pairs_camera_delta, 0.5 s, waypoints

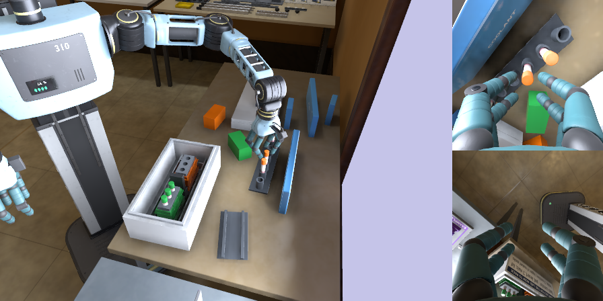R -466 123 681, 0 75 67, -56 -55 62, 41, tips 19 -29 131, 19 29 131, -19 29 131, -19 -29 131. L 120 -4 982, 0 75 67, -89 31 -35, 29, tips 18 22 131, 19 -22 131, -19 -22 131, -19 22 131. Base. Camera 735, 0 -75 -66

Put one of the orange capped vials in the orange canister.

R: position x=+0 y=+0 z=+0 index index_x=+0 index_y=+0 index_z=+0 middle middle_x=+0 middle_y=+0 middle_z=+0 ring ring_x=+0 ring_y=+0 ring_z=+0 | L: position x=+0 y=+1 z=+1 rotation rx=-0.1 ry=+0.0 rz=-0.1 grip=-8 thumb thumb_x=+0 thumb_y=-3 thumb_z=+0 index index_x=+0 index_y=+4 index_z=+0 middle middle_x=+0 middle_y=+4 middle_z=+0 ring ring_x=+0 ring_y=-4 ring_z=+0 | base forward=+0 left=+0 turn_left=+0.0
